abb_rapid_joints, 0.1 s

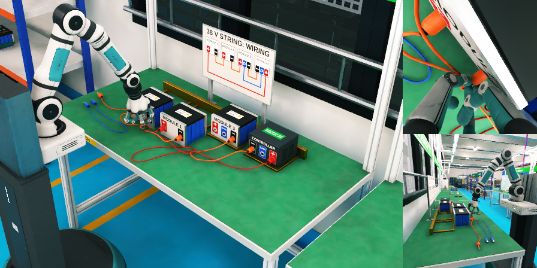R joints 6 20 129 5 18 79, 515 -40 50, 24 0 -97, 0 -100 0, 7, tips 0 -7 143, -17 8 93, 5 15 143, -9 9 142, -26 -8 108. Torso joints 633. Base. Camera -843 -1760 1394, 60 59 -54, 71 -71 1
MoveAbsJ [6.0,19.6,129.1,5.0,17.7,79.4], vmax, fine, tool0;
g_MoveTo 7.5;
Set_thumb [0.0,-6.6,143.3];
Set_index [-16.9,8.4,93.0];
Set_middle [4.9,15.4,143.0];
Set_ring [-8.9,8.8,142.1];
Set_little [-25.6,-8.1,108.4];
Set_torso [632.5];
Set_base [0.0,0.0,0.0];

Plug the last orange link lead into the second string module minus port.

MoveAbsJ [5.8,20.6,127.5,5.2,17.3,79.3], vmax, fine, tool0;
g_MoveTo 0.0;
Set_thumb [0.0,0.4,139.3];
Set_index [-16.8,8.4,93.1];
Set_middle [6.8,6.4,139.9];
Set_ring [-2.8,5.4,139.1];
Set_little [-26.3,-8.1,108.7];
Set_base [0.1,0.0,0.0];
